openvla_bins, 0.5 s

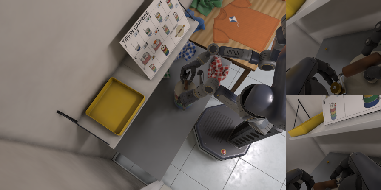R 254 -77 1260, -16 98 14, -96 -19 20, 9, tips 15 30 125, 15 64 125, 6 43 74, -10 40 66, -21 39 60. L 255 31 1272, 14 34 93, 98 -18 -8, 28, tips 15 -26 124, 23 -68 125, 6 -68 125, -10 -40 65, -22 -39 59. Base. Camera 1484, -13 -34 -93

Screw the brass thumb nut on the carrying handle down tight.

128 128 128 128 128 128 18 128 128 128 128 128 128 128 128 128 128 128 128 128 128 128 127 128 128 115 93 36 74 128 128 128 128 128 128 128 128 128 128 128 128 128 128 128 128 128 128
